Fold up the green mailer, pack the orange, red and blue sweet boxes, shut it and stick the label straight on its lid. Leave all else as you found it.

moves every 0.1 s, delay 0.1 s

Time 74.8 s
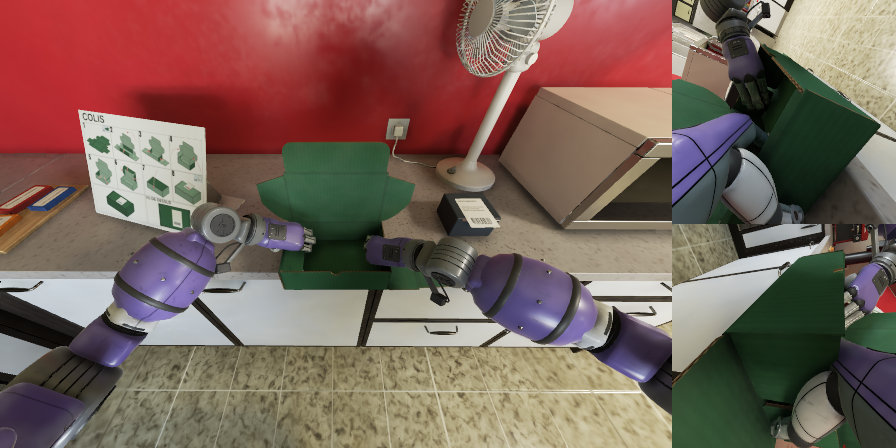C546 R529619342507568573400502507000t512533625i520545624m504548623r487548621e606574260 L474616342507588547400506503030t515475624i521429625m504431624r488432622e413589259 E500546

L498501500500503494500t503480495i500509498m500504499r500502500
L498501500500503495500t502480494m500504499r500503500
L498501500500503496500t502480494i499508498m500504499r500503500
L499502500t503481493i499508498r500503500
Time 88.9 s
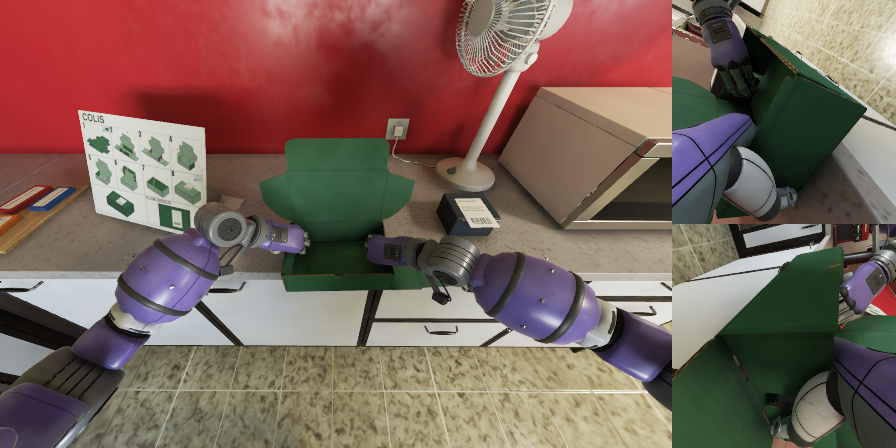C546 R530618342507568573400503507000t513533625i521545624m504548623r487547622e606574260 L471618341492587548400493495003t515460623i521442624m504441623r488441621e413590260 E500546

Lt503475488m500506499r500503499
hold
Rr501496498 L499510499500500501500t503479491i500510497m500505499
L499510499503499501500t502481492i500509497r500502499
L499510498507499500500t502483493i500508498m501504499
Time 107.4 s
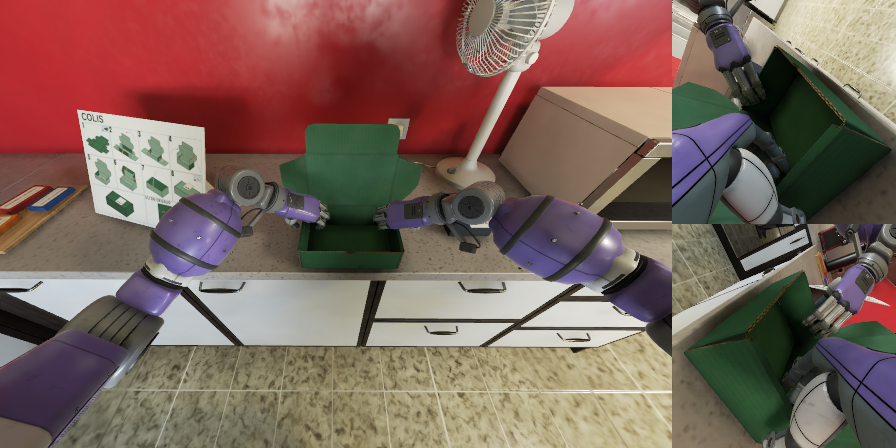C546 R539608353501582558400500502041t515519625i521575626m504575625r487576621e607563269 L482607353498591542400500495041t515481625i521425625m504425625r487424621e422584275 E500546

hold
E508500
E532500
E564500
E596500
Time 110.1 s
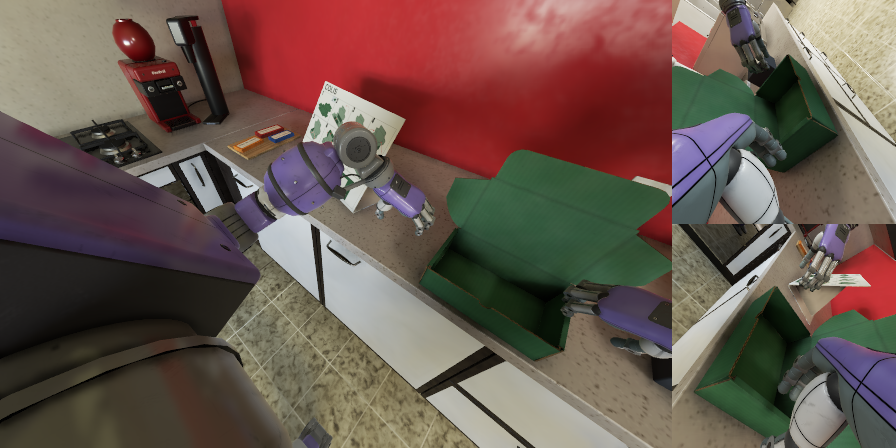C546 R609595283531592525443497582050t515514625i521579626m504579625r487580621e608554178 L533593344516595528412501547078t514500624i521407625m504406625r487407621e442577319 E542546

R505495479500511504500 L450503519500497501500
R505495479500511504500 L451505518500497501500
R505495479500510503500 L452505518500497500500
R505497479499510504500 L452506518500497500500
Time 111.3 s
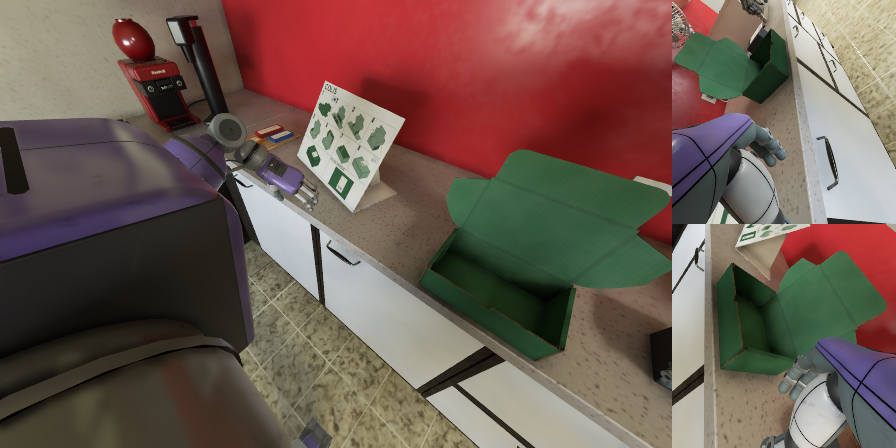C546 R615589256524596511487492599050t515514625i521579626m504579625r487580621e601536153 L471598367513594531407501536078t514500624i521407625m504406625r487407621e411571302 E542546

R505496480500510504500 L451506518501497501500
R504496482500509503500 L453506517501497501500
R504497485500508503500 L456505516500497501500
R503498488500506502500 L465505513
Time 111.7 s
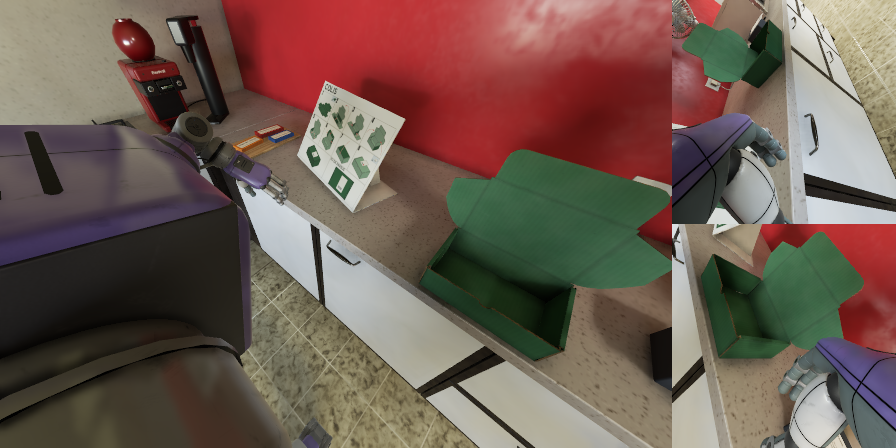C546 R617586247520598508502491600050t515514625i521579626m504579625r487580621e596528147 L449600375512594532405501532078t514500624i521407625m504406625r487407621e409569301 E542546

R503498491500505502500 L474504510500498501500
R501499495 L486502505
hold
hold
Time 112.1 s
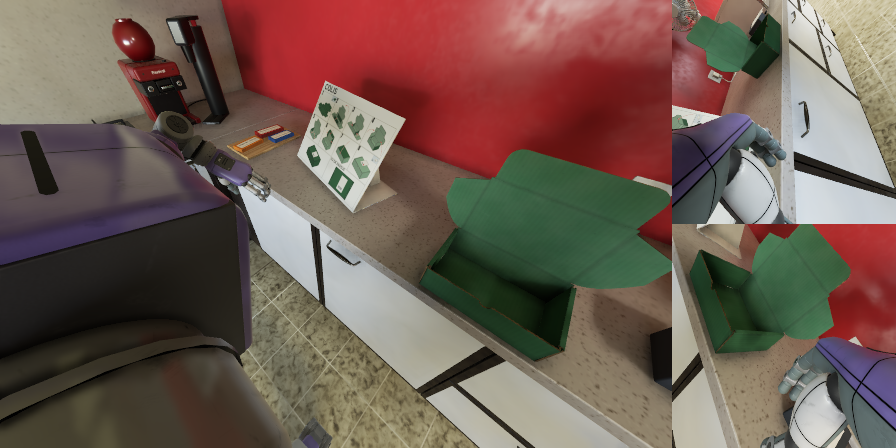C546 R618586243518598507510491599050t515514625i521579626m504579625r487580621e594524144 L438602379511594532405500530078t514500624i521407625m504406625r487407621e408566303 E542546

L501501500500500500500
L500501500
hold
hold
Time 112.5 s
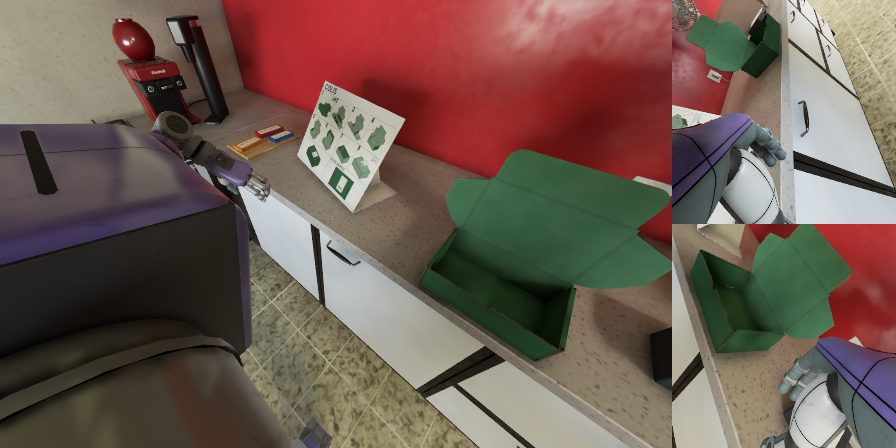C546 R618586243518598507510491599050t515514625i521579626m504579625r487580621e594524144 L438602379510594533405500530078t514500624i521407625m504406625r487407621e408566303 E542546

hold
R501499500 L500499501
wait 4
B500502499
B500504498
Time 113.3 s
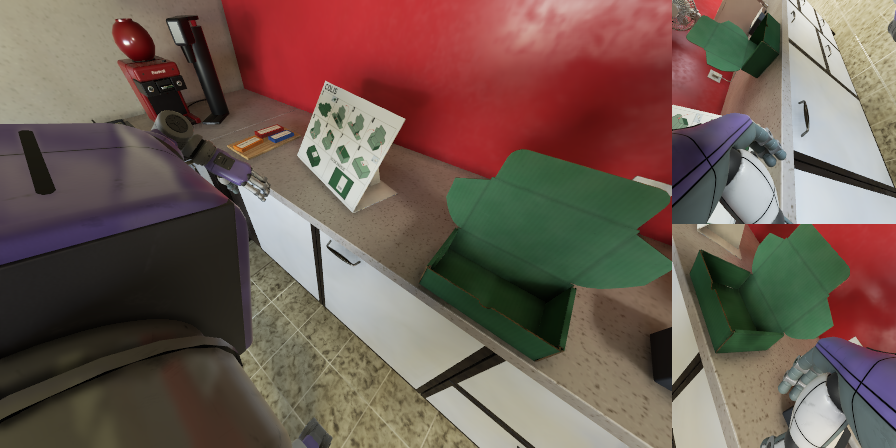C546 R618585243518598507510491599050t515514625i521579626m504579625r487580621e594524145 L437601379510594533405500530078t514500624i521407625m504406625r487407621e408566303 E542546

B499507497
B499510496
B498513495
B498515495
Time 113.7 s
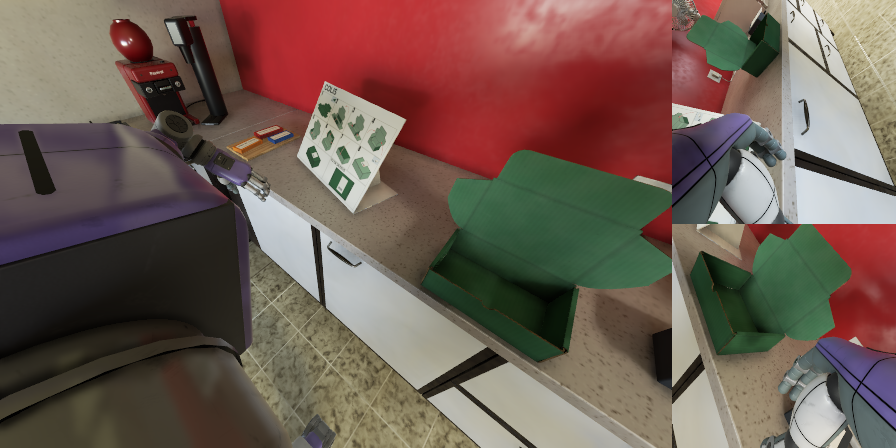C546 R618586243518598507510491599050t515514625i521579626m504579625r487580621e593524145 L437601379510594533405500530078t514500624i521407625m504406625r487407621e408566304 E542546

B498517494
B498519493
L500500500 B498520492
B497522491
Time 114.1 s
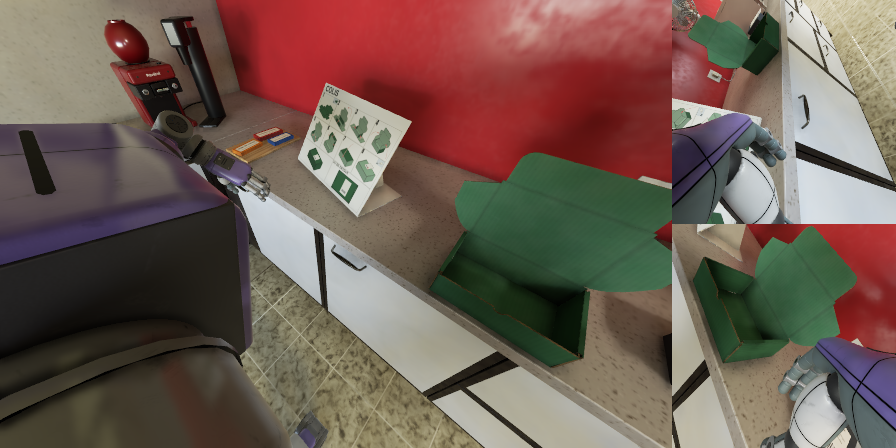C546 R618586243518598507510491599050t515514625i521579626m504579625r487580621e594524145 L437601379510594533405500530078t514500624i521407625m504406625r487407621e408566303 E542546

B497525490
B497527489
B497529488
B496531488
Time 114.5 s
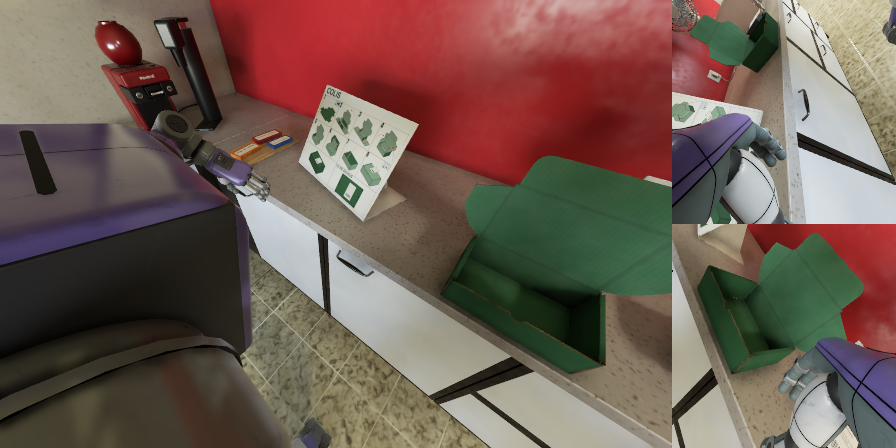C546 R618585243518598507510491599050t515514625i521579626m504579625r487580621e594524145 L438601379510594533405500530078t514500624i521407625m504406625r487407621e408566303 E542546

B496532488
B496533487
B496535486
B496536486
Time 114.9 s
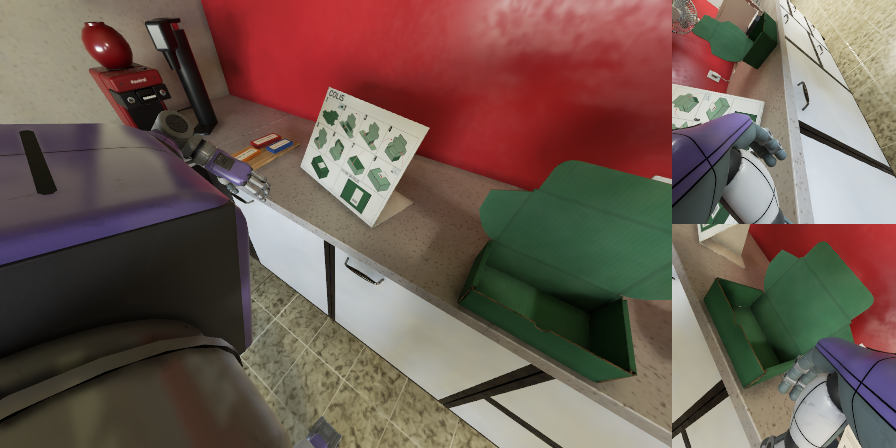C546 R618585243518598507510491599050t515514625i521579626m504579625r487580621e594524145 L438601379510594533405500530078t514500624i521407625m504406625r487407621e408566303 E542546

B496537486
B496538485
B496538485
B496539484
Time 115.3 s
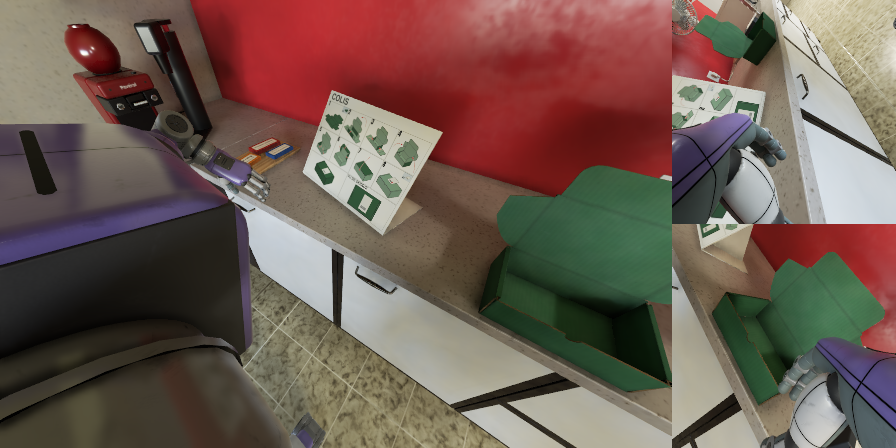C546 R618585243518598507510491599050t515514625i521579626m504579625r487580621e594524144 L438601379510594533405500530078t514500624i521407625m504406625r487407621e408566303 E542546

B496539484
B495540484
B495540485
B495539485
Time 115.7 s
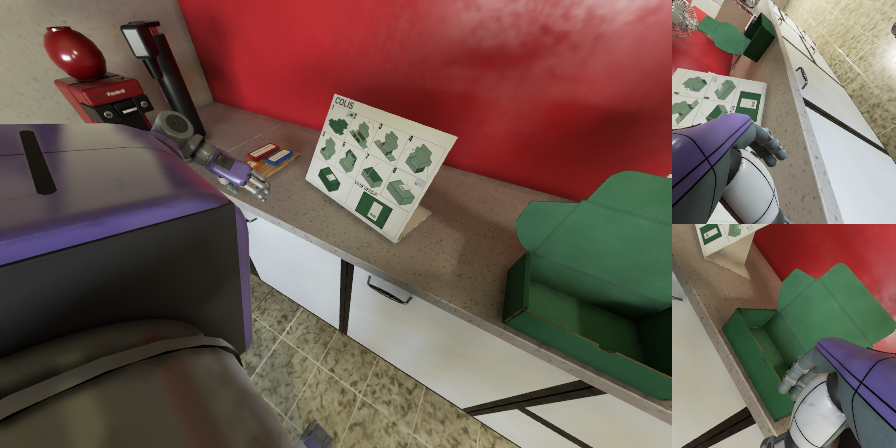C546 R618585243518598507510491599050t515514625i521579626m504579625r487580621e594524144 L438601379510594533405500530078t514500624i521407625m504406625r487407621e408566303 E542546

B496540484
B496540484
B496539485
B495538485
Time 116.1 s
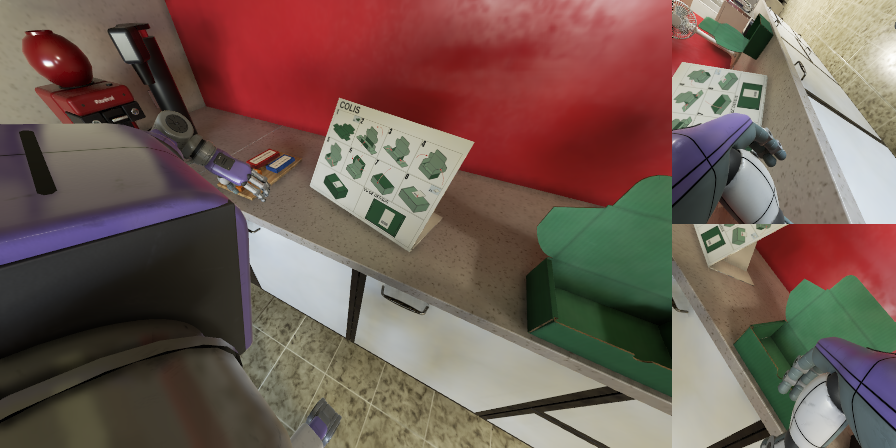C546 R618586243518598507510491599050t515514625i521579626m504579625r487580621e594524145 L438601379510594533405500530078t514500624i521407625m504406625r487407621e408566303 E542546

R501500499 B495538485
B496537486
B496536486
B496535486
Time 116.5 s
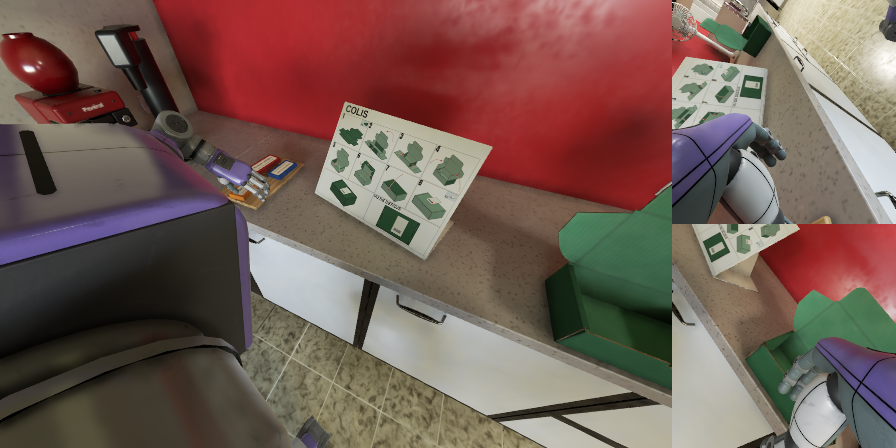C546 R618585243518598507510491599050t515514625i521579626m504579625r487580621e594524145 L438601379510594533405500530078t514500624i521407625m504406625r487407621e409566303 E542546

B496533487
B497531488
B497530488
B497529489
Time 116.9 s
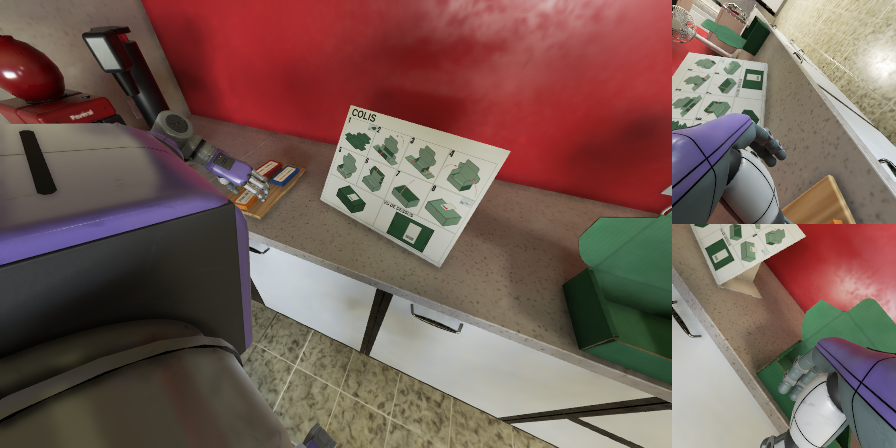C546 R618585243518598507510491599050t515514625i521579626m504579625r487580621e594524144 L438601379510594533405500530078t514500624i521407625m504406625r487407621e409566303 E542546

B497526490
B497525490
B497523491
B497521492
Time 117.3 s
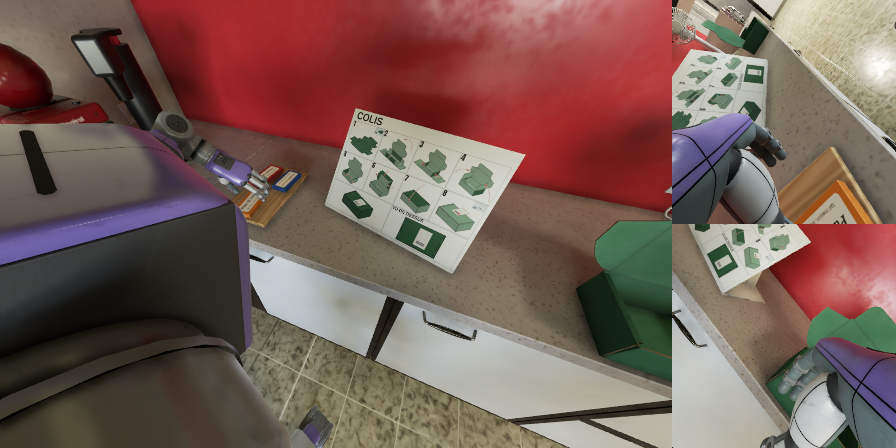C546 R618585243518598507510491599050t515514625i521579626m504579625r487580621e594524144 L438601379510594532405500530078t514500624i521407625m504406625r487407621e409566303 E542546

B498518493
B498516493
B498514494
B499512495
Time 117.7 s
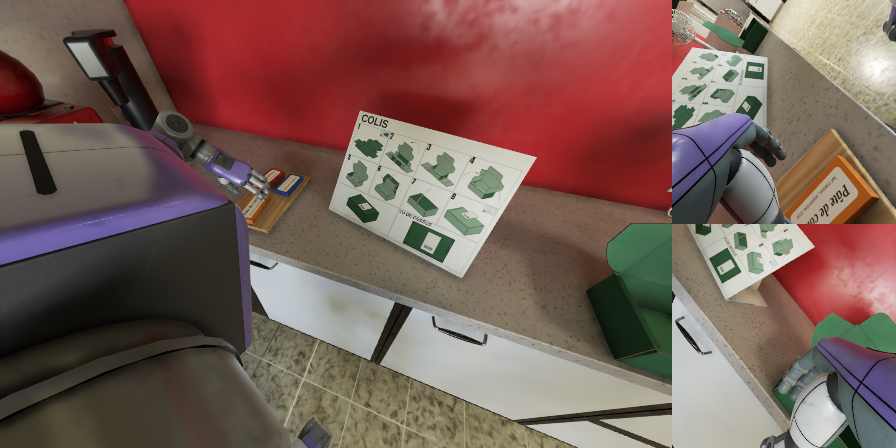C546 R618585243518598507510491599050t515514625i521579626m504579625r487580621e593524145 L438601379510594532405500530078t514500624i521407625m504406625r487407621e408566304 E542546

B499509497
B499507498
B499504498
hold
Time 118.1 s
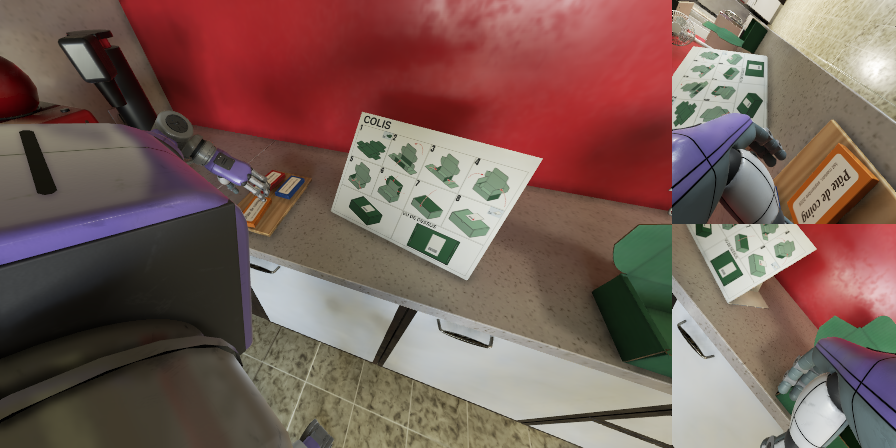C546 R618585243518598507510491599050t515514625i521579626m504579625r487580621e594524144 L438601379510594532405500530078t514500624i521407625m504406625r487407621e408566303 E542546

hold
hold
hold
hold
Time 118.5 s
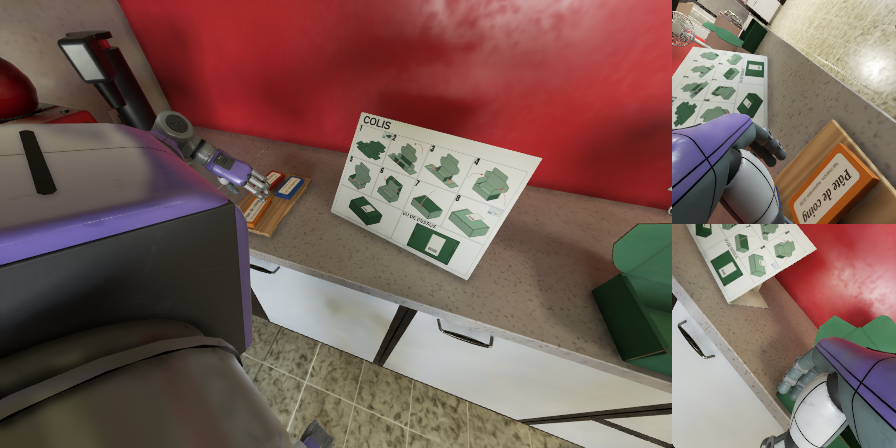C546 R618585243518598507510491599050t515514625i521579626m504579625r487580621e594524145 L437601379510594533405500530078t514500624i521407625m504406625r487407621e408566303 E542546

L500510498500498500500
L500519496500495500500
L500525496500495500500
L500527497500496500500
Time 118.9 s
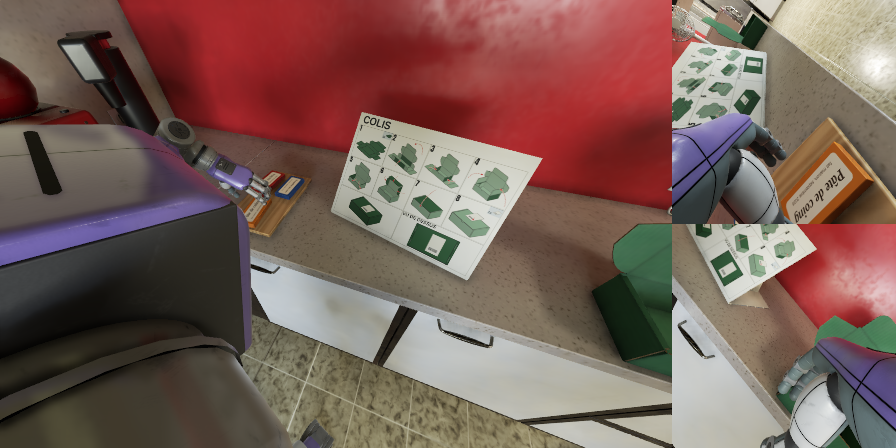C546 R618585243518598507510491599050t515514625i521579626m504579625r487580621e594524144 L438606378509594533404500527078t514500624i521407625m504406625r487407621e409568301 E542546

L500525498
L500520499
L500511500
hold
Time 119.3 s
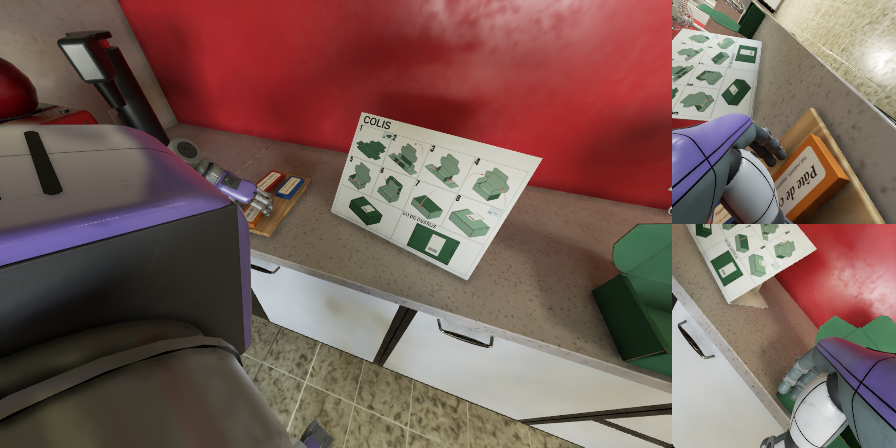C546 R618585243518598507510491599050t515514625i521579626m504579625r487580621e594524144 L437616378508594533403500523078t514500624i521407625m504406625r487407621e410573299 E542546

hold
hold
Lt501493500i501506500m500506500r500506500
Lt501488500i501512500m500511500r500512500
Lt500487500i501513500m500512500r500512500
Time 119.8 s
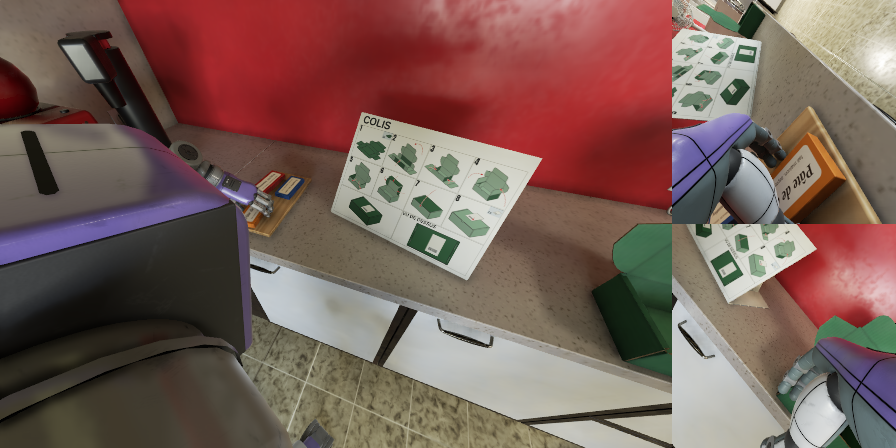C546 R618585243518598507510491599050t515514625i521579626m504579625r487580621e594524145 L438617378509594533403501523072t515496624i520408625m504410625r487410621e410573299 E542546

Lt500489500i501514500m500512500r500511500
Lt500501500i501511500m500505500r500505500
Lt500498500i500501501m500501500r500501500
Lt500489499i500502500m500502499
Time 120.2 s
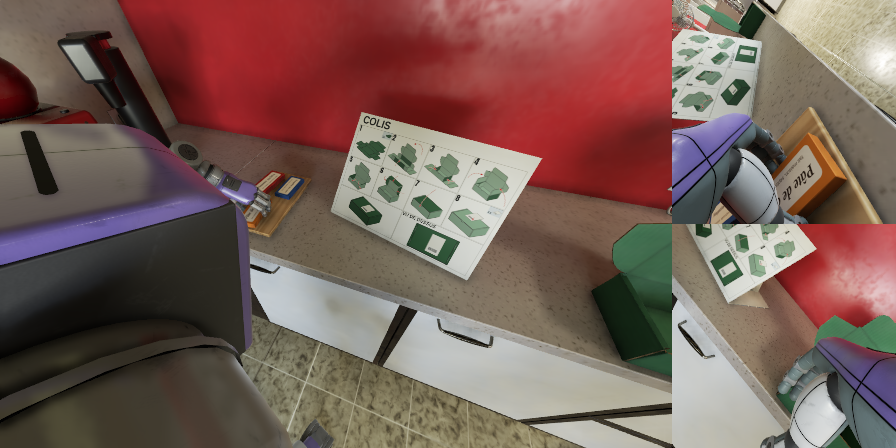C546 R618585243518598507510491599050t515514625i521579626m504579625r487580621e594524145 L438616378509594533403501523056t515490624i521418625m504419626r487422621e410573299 E542546

Lt501481498i500505500m500503499
Li500507500m500505499
Lt501483498i500510500m500510499r500502500
L500496500t500484498r500503500
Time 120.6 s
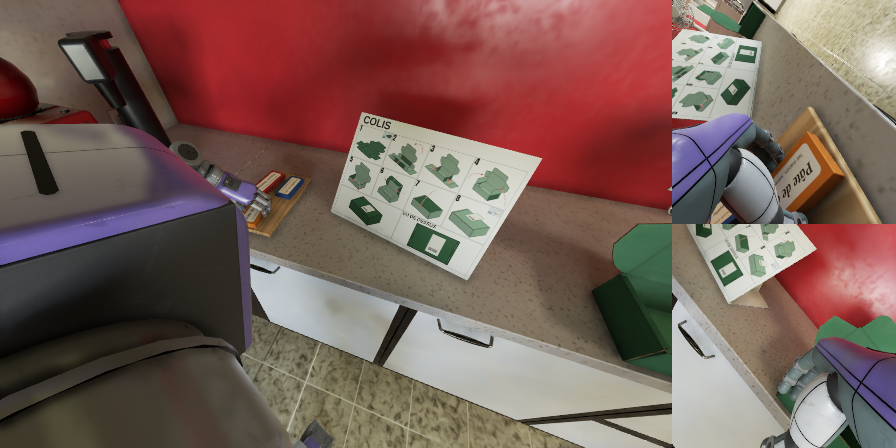C546 R618585243518598507510491599050t515514625i521579626m504579625r487580621e594524145 L438616378509594533403501523053t516485624i520417625m504417625r487422621e410573299 E542546

L500486500
L503472500501499501500m500509498
L509463496500496501500
L521465491500492500500
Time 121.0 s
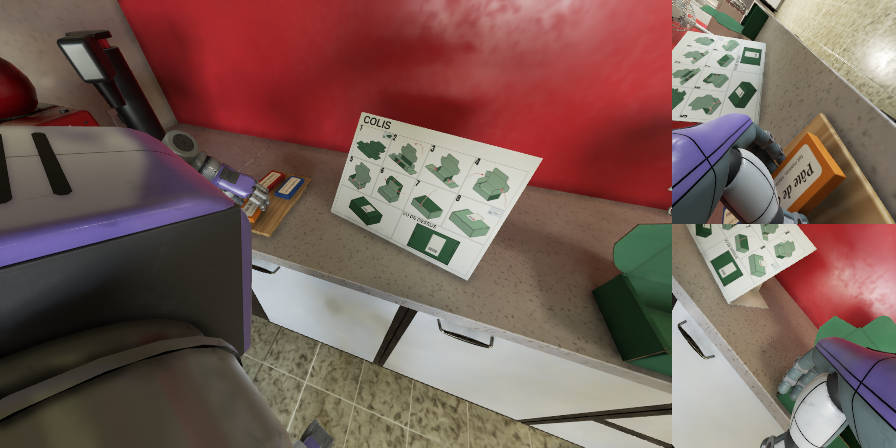C546 R618585243518598507510491599050t515514625i521579626m504579625r487580621e594524144 L439606377507594533402500520053t516486625i520418626m504418626r487423622e408571298 E542546

L536476485500488500500
L546486481500484500500
L549490479500483499500
L551491479500482499500
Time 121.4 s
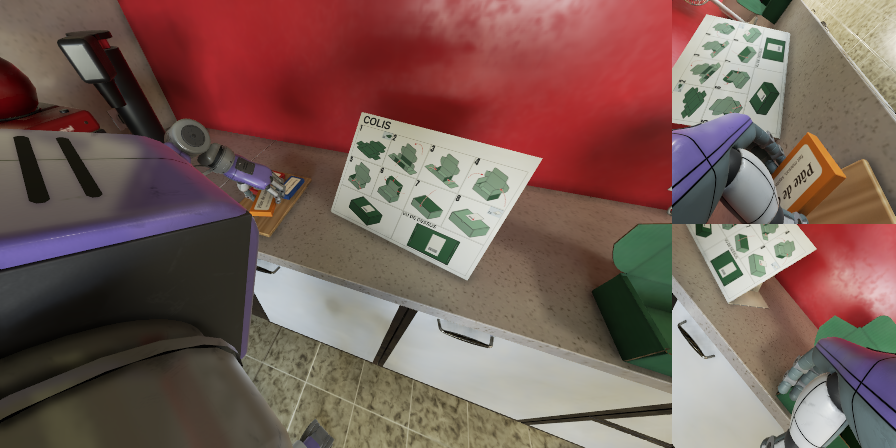C546 R618585243518598507510491599050t515514625i521579626m504579625r487580621e594524144 L454599371500594534400499502053t516486625i520418626m504419626r487424622e408574293 E542546

L550492479500482499500
L551492479500482499500
L551492479500483499500
L551493478500483499500
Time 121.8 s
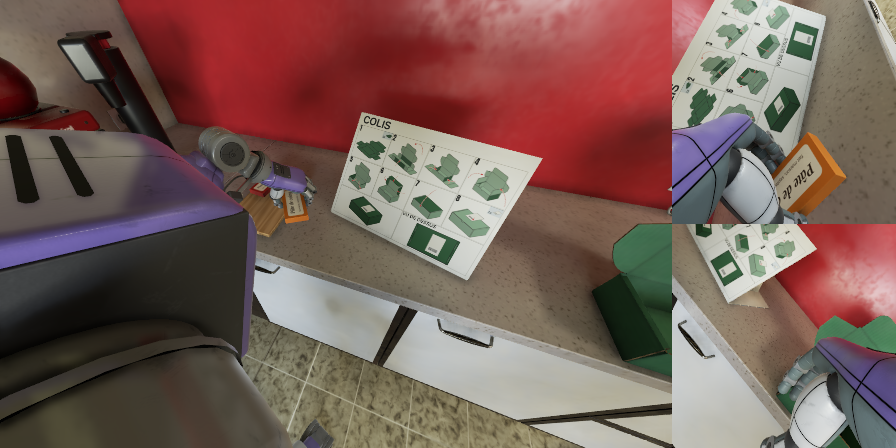C546 R618585243518598507510491599050t515514625i521579626m504579625r487580621e594524144 L479595360489594533404499472053t516486625i520418626m504419626r487424622e411578294 E542546

L549494477499483499500e523506523
L550494476499484499500e533509527
L548495477500485499500t499482497i501509499r500502500e541512527
L549497476500485500500e551516525
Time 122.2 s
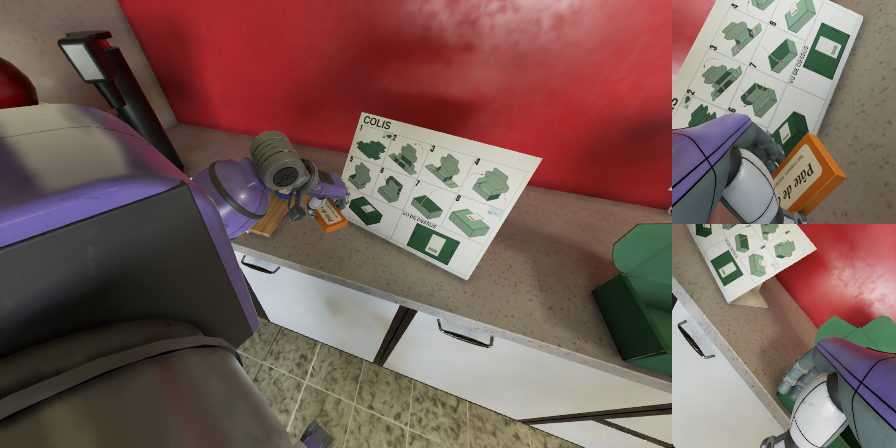C546 R618585243518598507510491599050t515514625i521579626m504579625r487580621e594524144 L497593352483594530412499452053t516486625i520418626m504419626r487424622e420580302 E542546

L548498474500486500500e559518518
L548497474500487499500e564517512
L548499474500488499500
L542499476500490500500
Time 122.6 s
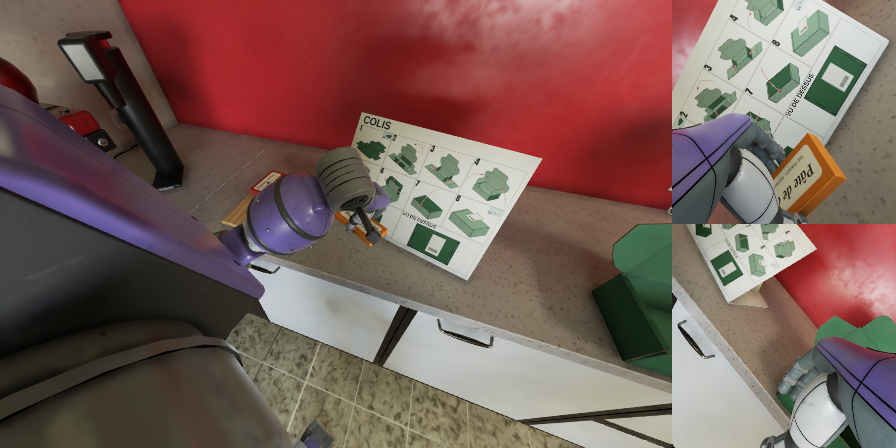C546 R618585243518598507510491599050t515514625i521579626m504579625r487580621e594524144 L521592339477594525426500432053t515487624i521419626m504419626r487424622e452589311 E542546

L535497480500493500500e537488517
L527498484500494499500e516458541
L522500487500494500500e512443547
L524502486499492500500e523440540
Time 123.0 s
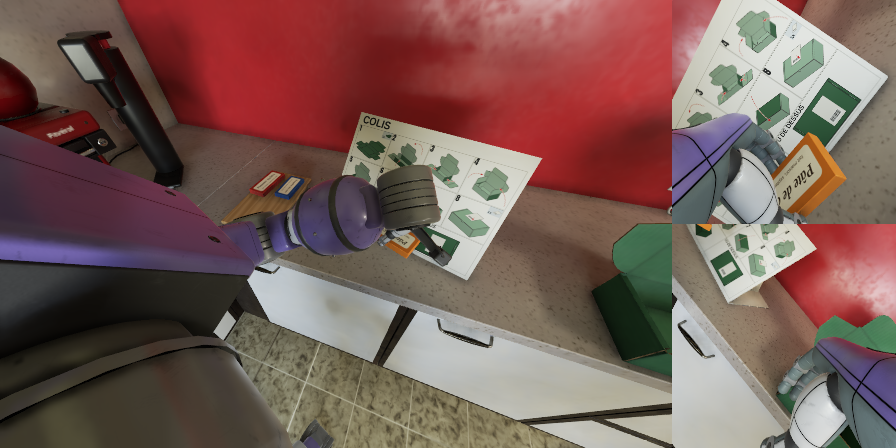C546 R618585243518598507510491599050t515514625i521579626m504579625r487580621e594524144 L534592331474594524434501425053t515487624i521419626m504419626r487424622e465575324 E542546

L532500482498491500500e539440529
L536500480498490500500e550447516
L540499477499488499500e558453504
L543499475499487499500e562461491
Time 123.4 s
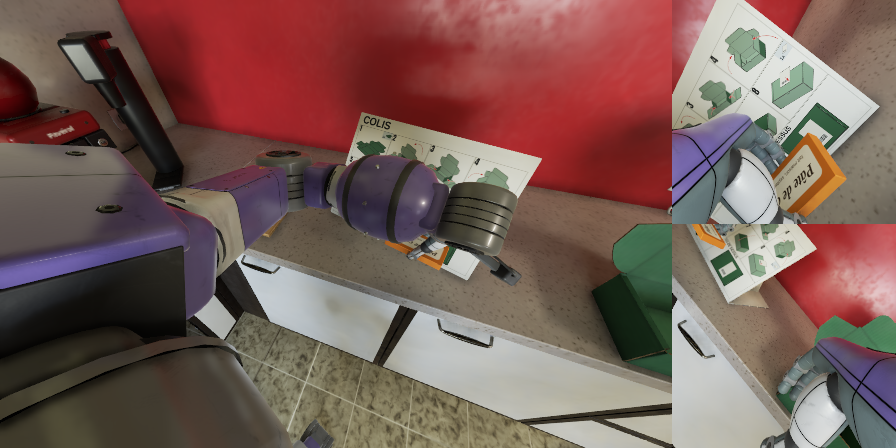C546 R618585243518598507510491599050t515514625i521579626m504579625r487580621e594524144 L547592324471594519445500417053t515487624i521419626m504419625r487424622e479557332 E542546

L545497475500488500500e561469481
L544498475500489500500e556474476
L535499479499491499500e543481477
L525498485500493499500e529485481
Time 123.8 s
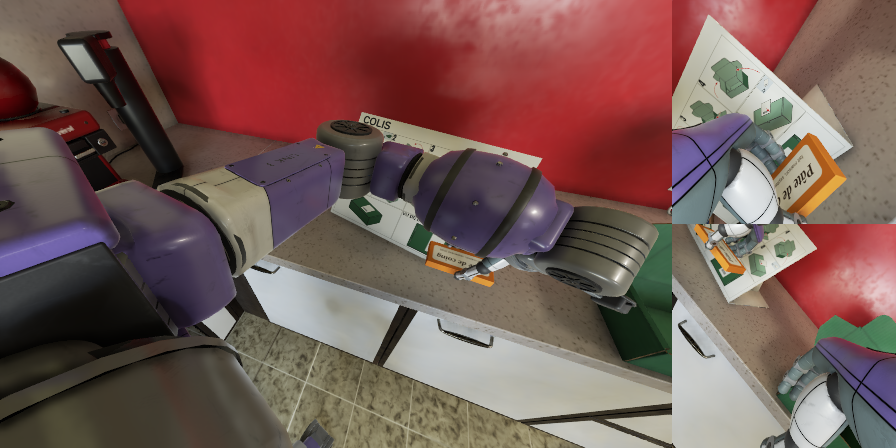C546 R618586243518598507510491599050t515514625i521579626m504579625r487580621e594524145 L565592313468594514461500408053t515487624i521419626m504419625r487424622e505543325 E542546

L512499493e515492490
hold
L500500500
hold
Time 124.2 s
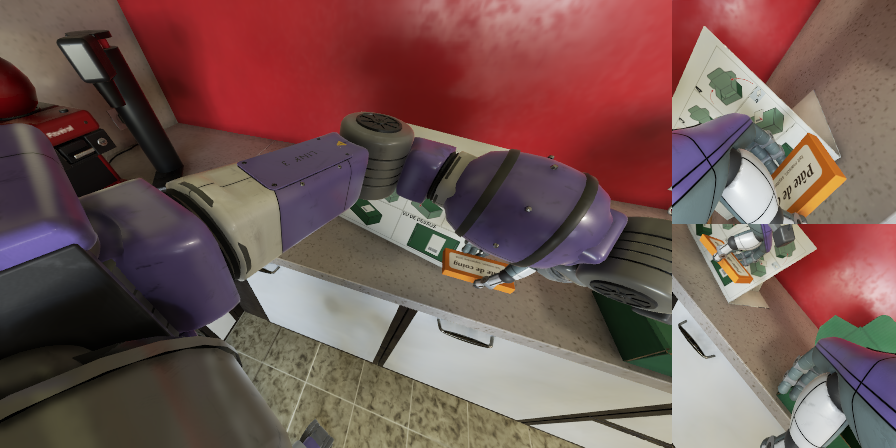C546 R618585243518598507510491599050t515514625i521579626m504579625r487580621e594523144 L570591310468594512465500406053t515487624i521419626m504419625r487424622e513539320 E542546

hold
B501498500
B502495500
L501500500500499500500 B503491500
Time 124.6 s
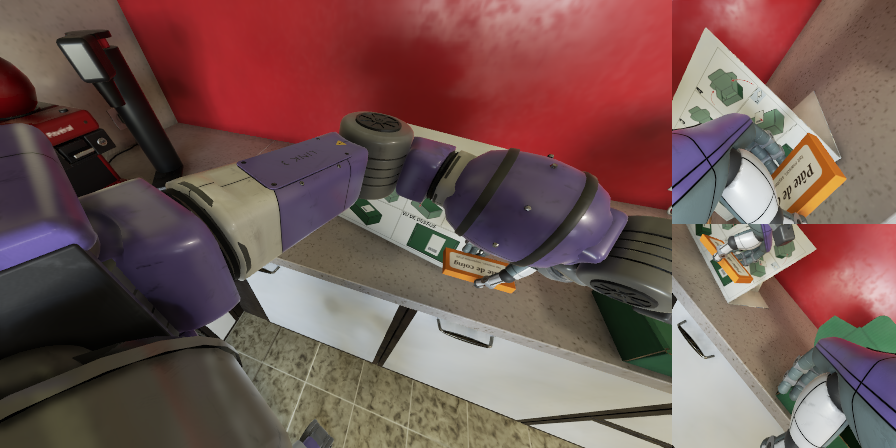C546 R618585243518598507510491599050t515514625i521579626m504579625r487580621e594523144 L570591310468594512465500406053t515487624i521419626m504419625r487424622e513539320 E542546

B505487500
B507484500
B508480500
B509477500
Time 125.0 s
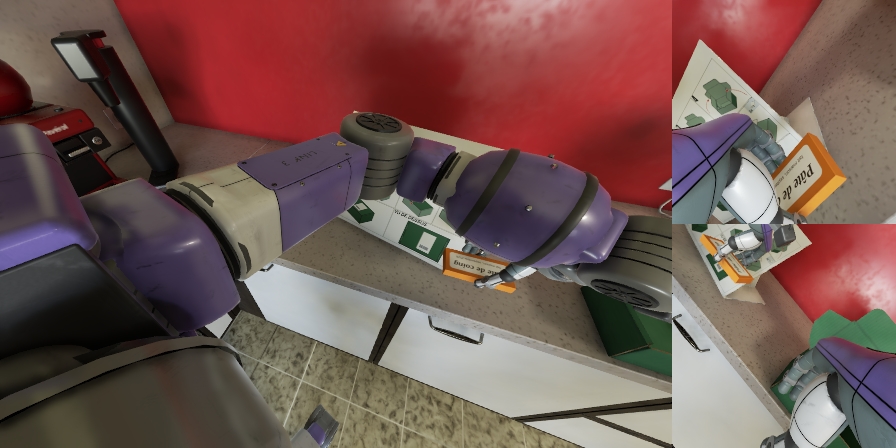C546 R618585243518598507510491599050t515514625i521579626m504579625r487580621e593524145 L570591310468594512466500406053t515487624i521419626m504419625r487424622e512539321 E542546

B510475499
B511472499
B512470500
Lt500482497i499508499r501502500 B513467500
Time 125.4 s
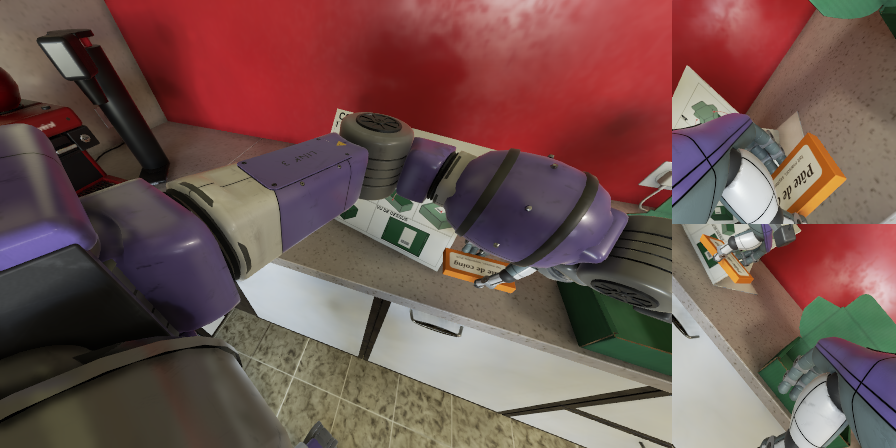C546 R618585243518598507510491599050t515514625i521579626m504579625r487580621e592524145 L570591310468594512465500406053t515487624i521419626m504419625r487424622e511539321 E542546

B513466500
B514464499
B515462499
B515462500
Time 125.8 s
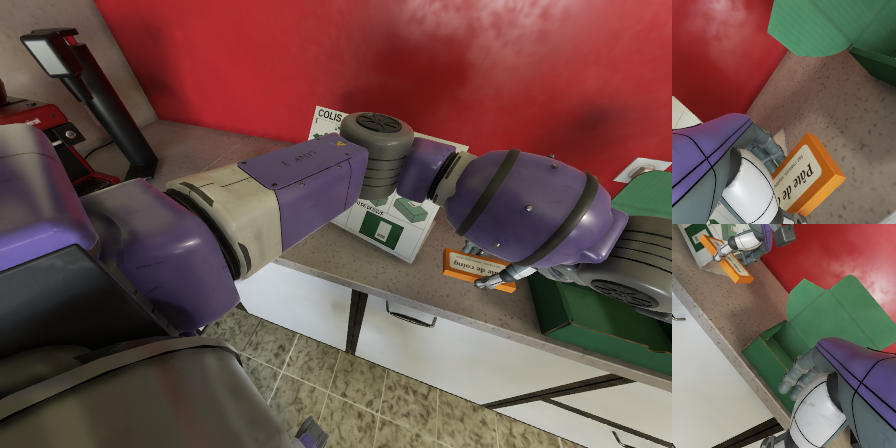C546 R618585243518598507510491599050t515514625i521579626m504579625r487580621e592524145 L570591310468594512465500406053t515487624i520419625m504419625r488424622e511539321 E542546

B515462500
B515462500
B515462499
B515462499
